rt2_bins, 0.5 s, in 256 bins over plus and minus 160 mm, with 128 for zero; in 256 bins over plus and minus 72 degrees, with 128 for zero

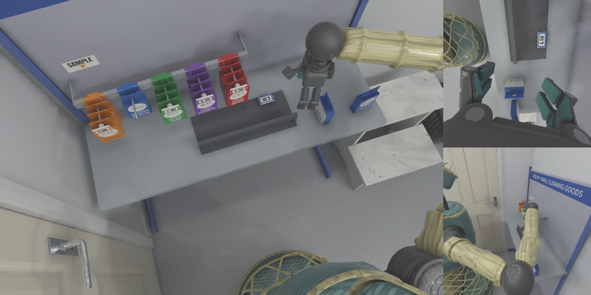R 629 -252 195, 0 1 -100, 87 -50 0, 90. Camera 257 143 1115, 33 -10 -94, -43 -90 -5

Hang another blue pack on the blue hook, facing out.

0 103 57 94 128 128 159 51
